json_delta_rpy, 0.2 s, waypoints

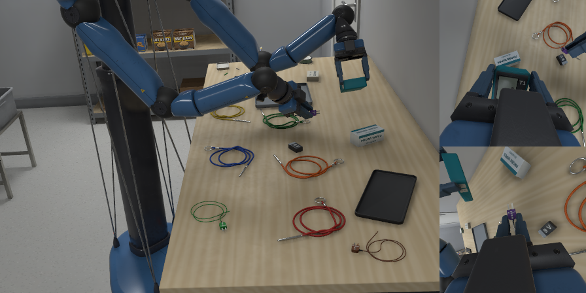R 547 248 125, 10 74 -67, 48 -62 -62, 15. L 588 436 190, 51 -40 -76, -72 -68 -12, 72. Base. Camera 1501 -929 773, -68 58 -45, 67 74 -8

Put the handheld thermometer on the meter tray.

{"right": {"position": {"x": -2.8, "y": 48.1, "z": 10.4}, "rotation": {"roll": 7.4, "pitch": -0.8, "yaw": 2.5}, "grip": 0.00}, "left": {"position": {"x": 20.4, "y": -42.4, "z": 15.7}, "rotation": {"roll": 1.3, "pitch": -8.2, "yaw": -9.1}, "grip": 0.66}, "base": {"forward": 0.0, "left": 0.1, "turn_left": 0.0}}
